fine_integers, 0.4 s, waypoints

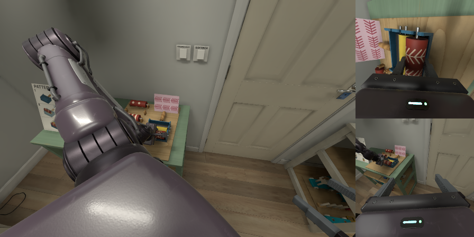R 406 -94 344, 31 85 -42, 94 -35 -2, 110. L 271 488 59, 44 37 -82, -62 -54 -58, 47. Base. Camera 103 63 689, 41 52 -75, 78 -63 0
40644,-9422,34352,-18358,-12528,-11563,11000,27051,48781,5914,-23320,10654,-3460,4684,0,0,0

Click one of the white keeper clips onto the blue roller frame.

40652,-9359,34357,-18346,-12527,-11579,11000,27042,48699,5884,-23349,10625,-3479,6184,-46,-43,4
